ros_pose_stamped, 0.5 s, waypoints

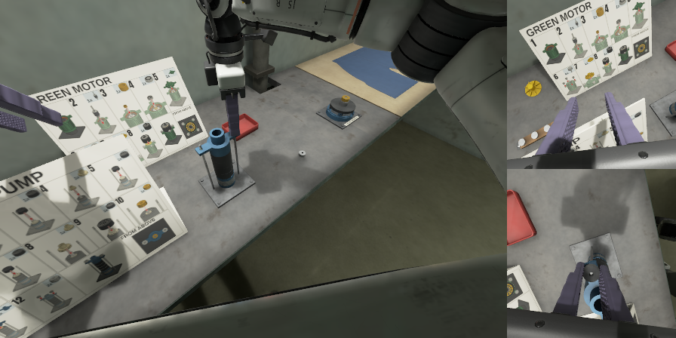R 528 -22 216, 0 0 -100, -100 -5 0, 24. L 455 314 333, 56 9 -82, 15 -99 0, 43. Base. Camera 144 -12 529, 60 -10 -79, -16 -99 0
right_pose: {position: {x: 0.5275, y: -0.0223, z: 0.2164}, orientation: {x: -0.723, y: 0.690, z: 0.000, w: 0.003}}
right_gripper: {position: 0.0240}
left_pose: {position: {x: 0.4551, y: 0.3142, z: 0.3326}, orientation: {x: -0.952, y: -0.069, z: -0.299, w: 0.023}}
left_gripper: {position: 0.0433}
base: {forward: 0.0000, left: 0.0000, turn_left: 0.000}

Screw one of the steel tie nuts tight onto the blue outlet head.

right_pose: {position: {x: 0.5275, y: -0.0219, z: 0.2154}, orientation: {x: -0.587, y: 0.810, z: 0.002, w: 0.000}}
right_gripper: {position: 0.0003}
left_pose: {position: {x: 0.4553, y: 0.3143, z: 0.3326}, orientation: {x: -0.952, y: -0.069, z: -0.299, w: 0.023}}
